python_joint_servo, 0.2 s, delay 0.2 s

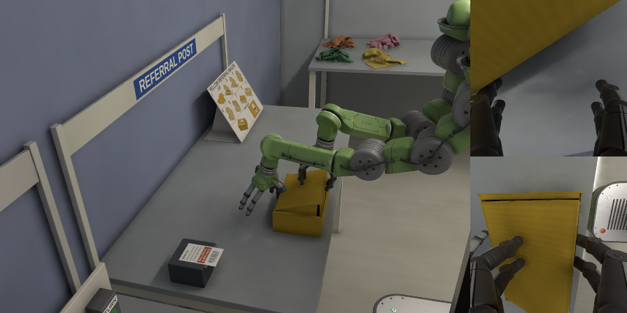R joints -24 -19 67 62 131 127 -22, 482 -39 910, 16 0 -99, -99 0 -16, 69, tips 18 -43 146, 18 42 147, -18 42 147, -18 -45 146. L joints -14 29 27 36 157 93 42, 667 30 851, 23 -14 -96, 56 83 1, 126, tips 18 74 147, 18 -73 147, -18 -74 147, -18 74 147. Torso joints 746. Base. Camera 355 1283 1763, 26 -83 -49, -96 -27 -6
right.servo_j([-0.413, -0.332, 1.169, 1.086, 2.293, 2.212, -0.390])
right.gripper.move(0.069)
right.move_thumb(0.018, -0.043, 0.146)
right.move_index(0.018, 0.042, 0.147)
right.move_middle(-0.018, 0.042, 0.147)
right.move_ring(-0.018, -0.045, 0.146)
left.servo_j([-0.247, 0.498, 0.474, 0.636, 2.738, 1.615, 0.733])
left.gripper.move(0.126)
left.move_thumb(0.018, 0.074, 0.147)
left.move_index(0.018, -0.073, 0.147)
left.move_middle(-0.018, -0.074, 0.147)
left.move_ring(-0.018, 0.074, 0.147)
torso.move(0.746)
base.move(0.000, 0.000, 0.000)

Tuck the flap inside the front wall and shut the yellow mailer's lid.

right.servo_j([-0.350, -0.054, 1.137, 0.721, 2.248, 2.428, -0.572])
right.gripper.move(0.068)
right.move_thumb(0.018, -0.042, 0.146)
right.move_index(0.018, 0.043, 0.146)
right.move_middle(-0.018, 0.042, 0.146)
right.move_ring(-0.018, -0.042, 0.146)
left.servo_j([-0.198, 0.487, 0.554, 0.652, 2.700, 1.730, 0.640])
left.move_index(0.018, -0.075, 0.147)
left.move_ring(-0.018, 0.073, 0.147)
